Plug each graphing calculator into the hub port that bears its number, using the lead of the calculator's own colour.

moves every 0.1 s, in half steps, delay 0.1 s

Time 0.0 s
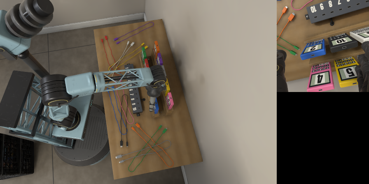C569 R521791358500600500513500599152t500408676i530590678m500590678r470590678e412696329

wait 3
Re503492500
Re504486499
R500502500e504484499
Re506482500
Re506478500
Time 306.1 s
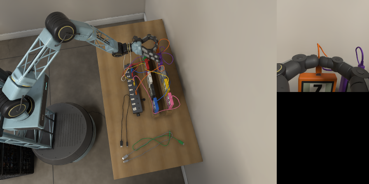C569 R531785449599485509508494400000t500480660i530625656m500501660r470621660e404701414

Rt500509498m500509501r500505496
R499502499t500506497m500512500
R500498500t500503497m500514500r500503497
R500496500t500498497m500511500
R500496500t500496498
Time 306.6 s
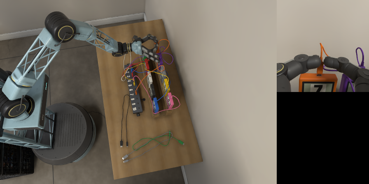C569 R531785449599486509508494401006t500484658i530625656m500513660r470625657e403701414

R499496501t500496499
R500496506t500497500
R508498508t500498501
R517500508
R520502506
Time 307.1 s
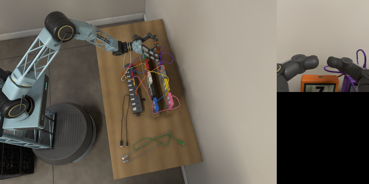C569 R533784451599486509508494401015t500480657i530625656m500518660r470625657e403701414

R517502503
hold
hold
hold
R501500499
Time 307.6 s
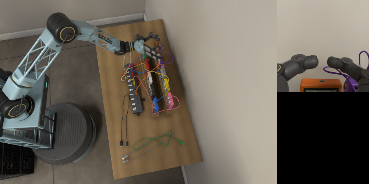C569 R535785451599486509508494401016t500479658i530625656m500518660r470625657e405702414

hold
hold
hold
hold
hold
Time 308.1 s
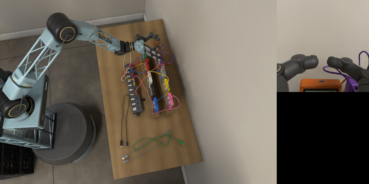C569 R536785451599486509508494401016t500479658i530625656m500518660r470625657e405703414

hold
hold
hold
hold
R493496499
R486492497
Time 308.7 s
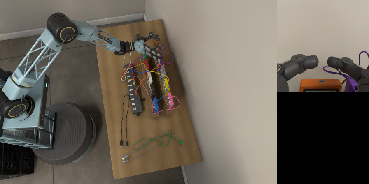C569 R536785451599486509508494401016t500479658i530625656m500518660r470625657e405703414

R475482497500500508500
R467470499499502516500e462438487
R458454497497502525500e434416490
R451448499497502534500e421400480
R452442500497504537500
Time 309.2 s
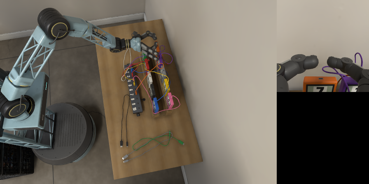C569 R528779451600497508508494401016t500479658i530625656m500518660r470625657e396690412

R460444500496506538500
R470454504494504540500
R477460506496504538500
R487470504499504533500
R494482506497502525500
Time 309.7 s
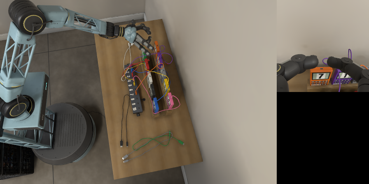C569 R518766452595531505507493400016t500479658i530625656m500518660r470625657e381668401

R500490503499500516500
hold
hold
hold
Re494502506
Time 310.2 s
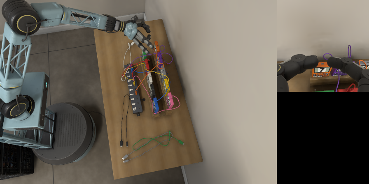C569 R517764452591542504507494400016t500479658i530625656m500518660r470625657e378665398

R499500499e487504516
Re480504523
Re479506527
Re479508527
R501500499e479510527
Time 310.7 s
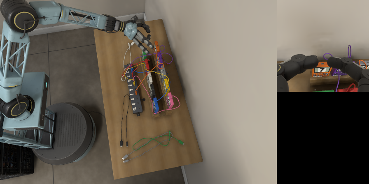C569 R517764453591542504508494400016t500479658i530625656m500518660r470625657e375666403

Re477510528
Re477510528
Re477510528
Re477512528
R500500497e477514528
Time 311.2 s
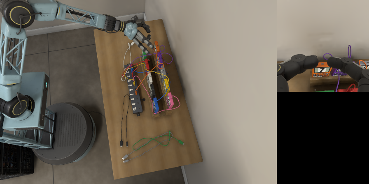C569 R517764453591542505508494400016t500479658i530625656m500518660r470625657e369668410

R500500497499498501500e480512523
R501496499497488508500e494492492
R503492497499476518500
R504488493499466527500
R503488494494460531500
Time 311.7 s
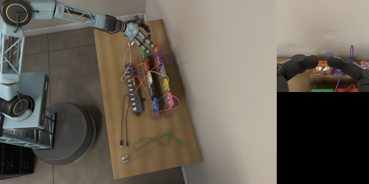C569 R517764453587548512517494402016t500479658i530625656m500518660r470625657e367667410

R503488497489456534500e525484463
R503490500487454535500e541492462
R507492493484454535500e552502465
R507492493482452533500e559516477
R506492497479450533500
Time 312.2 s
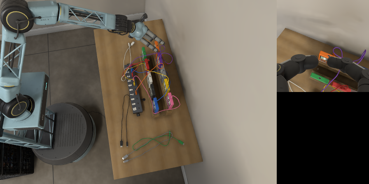C569 R518761452559573535555495417016t500479658i530625656m500518660r470625657e376664399

R506492500475448531500
R510494499472444528500
R508496500470444524500
R511498497470446518500
R511498497472446514500
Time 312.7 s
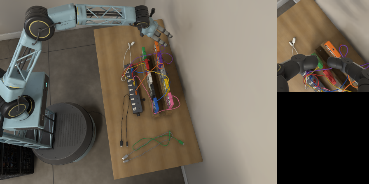C569 R518760452520592533588497453016t500479658i530625656m500518660r470625657e395676398

R514500494472444511500
R518504493472444508500
R518506493473440501500
R521508490475432497500
R523508486480426492500
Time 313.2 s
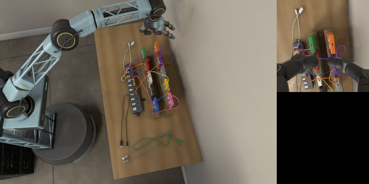C569 R521761450501599511600499505016t500479658i530625656m500518660r470625657e414698399

R525512483492424486500
R524508482501426484500
R524508479507428484500
R528514477513430484500
R527514479517432486500
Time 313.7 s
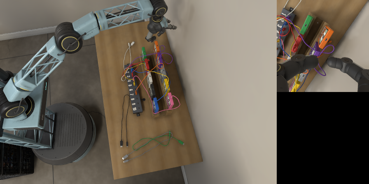C569 R528763446508599507573489568016t500479658i530625656m500518660r470625657e416698397

R527512479520434486500
R530514479523436489500
R530516479524438490500e537508441
R530516479524442493500
R527516482523448497500
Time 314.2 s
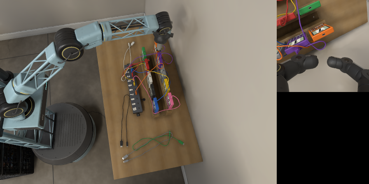C569 R536767440509595530518469593016t500479658i530625656m500518660r470625657e421694382

R527514482523452500500
R524514484520458500500
R518514487516466501500
R513512493511474503500
R507508496507486501500
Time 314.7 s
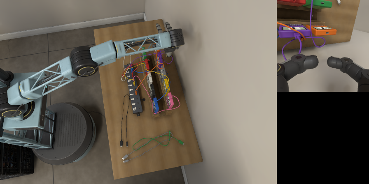C569 R542771436494588547478453585016t500479658i530625656m500518660r470625657e435712371

hold
R496496499501500501500
R499498499
hold
hold
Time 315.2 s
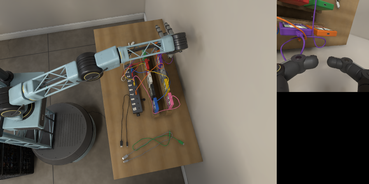C569 R542772436490586549473450582016t500479658i530625656m500518660r470625657e439720370

hold
hold
hold
R499500501
hold
hold
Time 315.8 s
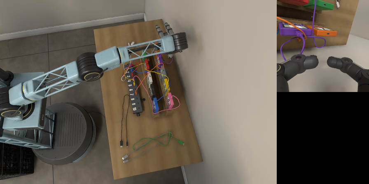C569 R542772436489586549473450582016t500479658i530625656m500518660r470625657e439720370

hold
R494504508
R490512518499500501500
R489522523
R492536520499500504500
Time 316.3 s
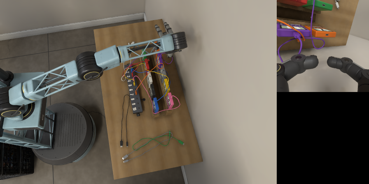C569 R541773438489586549473450582016t500479658i530625656m500518660r470625657e438719371

R494546511
R499554501500500503500
R499550487
R501546476500500500500
R503538475
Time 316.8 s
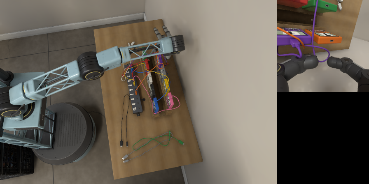C569 R540787439487586548474450583016t500479658i530625656m500518660r470625657e439722371

R504532479
R501528487
R500528494
R497526500
R497526503
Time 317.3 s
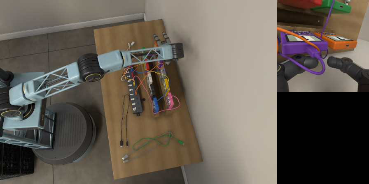C569 R541794435487586548474450583016t500479658i530625656m500518660r470625657e440722369

R497520503
R499516504
R499508501
hold
hold
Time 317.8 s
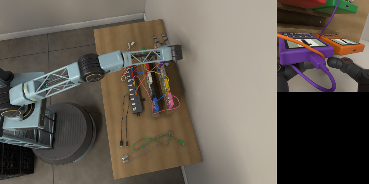C569 R540800436487587548474450583016t500479658i530625656m500518660r470625657e440723370

hold
Rt500502500m500498500
Rt500505500m500495500
Rt500505500
Rt500504500m500495500
Rt500504500m500495500
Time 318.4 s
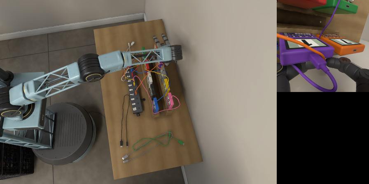C569 R540800436487587548474450583008t500483658i530625656m500514660r470625657e440723370

Rm500495500
Rt500504500m500495500
Rt500504500m500495500
Rt500505500m500494500
Rt500501499i500500501m500498499
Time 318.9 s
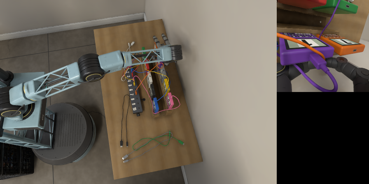C569 R540800436487587548474450583000t500486659i530625656m500509661r470625657e440723370

Rt500504497i500498502m500494496r500498502
Rt500506496i500494506m500490494r500493506
Rt500507496i500493506m500489494r500493506
Ri500492506r500492506
Ri500492506r500492506
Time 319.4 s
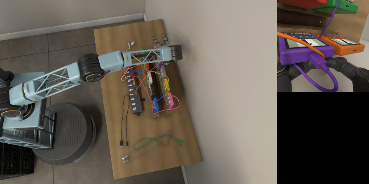C569 R540800436487587548474450583000t500487658i530619662m500508660r470619662e440723370

Ri500492506r500492506
Ri500492505r500492505
R500498500i500492505r500492505
R501490501i500492505r500492505
R503482506i500492505r500492505
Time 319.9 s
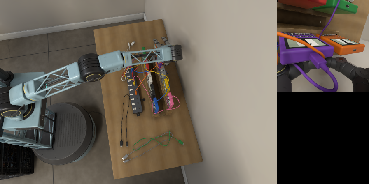C569 R540799436487587548474450583000t500487658i530607670m500508660r470606670e440723370

R500472511i500492504r500492504
R500464517r500495502
R501456518i500496502r500497501
R500456517i500496501r500497501
R499456513i500497501r500497501
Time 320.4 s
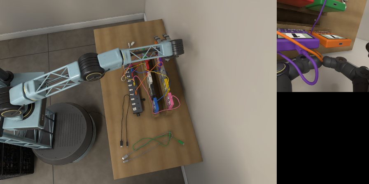C569 R541789440487587548474450583000t500487658i530596676m500508660r470597675e440724372

R497458508
R499468504
R500480500
R500492500
hold
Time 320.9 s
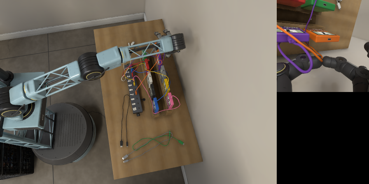C569 R540782441487587548474450583000t500487658i530595676m500508660r470595676e439724372

hold
hold
hold
R500490500497500497500
R503480500494500494500
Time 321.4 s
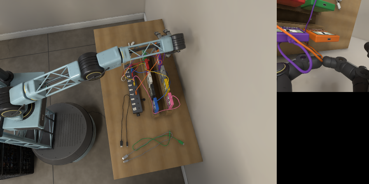C569 R540782441487587548474451583000t500487658i530595676m500508660r470595676e439724373

R503468500492502492500
R504464499490502490500
R504456499489502486500
R507454499487502484500
R506450497486502486500
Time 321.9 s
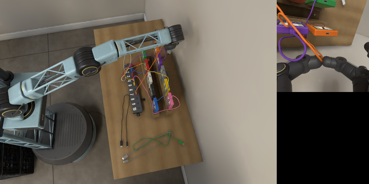C569 R542773441496591541471460587000t500487658i530595676m500508660r470595676e436717375

R508456497486500486500
R507462496489500489500e479478518
R503468497493502490500
R503476497493502493500
R503484497494500494500
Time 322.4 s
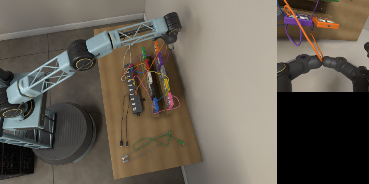C569 R543763440507595531468472591000t500487658i530595676m500508660r470595676e431709379

hold
hold
R500498500
hold
hold
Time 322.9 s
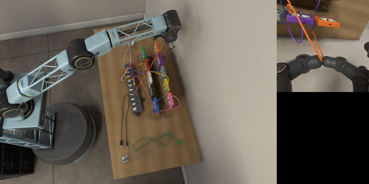C569 R544761440508595530468475591000t500487658i530595676m500508660r470595676e430708380

hold
R499500496
R496500493
R492492492
R487484487
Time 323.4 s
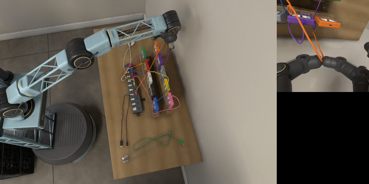C569 R543761439508595530468474591000t500487658i530595676m500508660r470595676e429706380

R482476484
R477472483
R473470484
R469472486
R463472486
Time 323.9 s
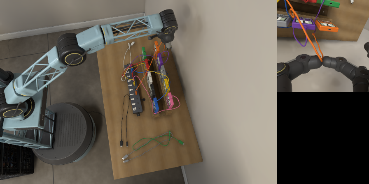C569 R538755435508595530468474591000t500487658i530595676m500508660r470595676e423694378

R460470483499500501500
R459470482
R459470482497500503500
R455470480
R453472476497500503500
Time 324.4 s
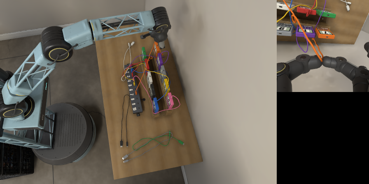C569 R527747431508595529468475591000t500487658i530595676m500508660r470595676e413679375

R449470472497500503500
R449468469497500503500
R445468465497500503500e449452486
R439468459496500504500
R435468452
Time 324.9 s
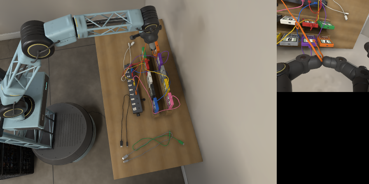C569 R512739422506596527469476592000t500487658i530595676m500508660r470595676e400665370

R432470443496500504500
R426474438496500504500
R425478439496500504500
R425482439496500504500
R425488439496500507500
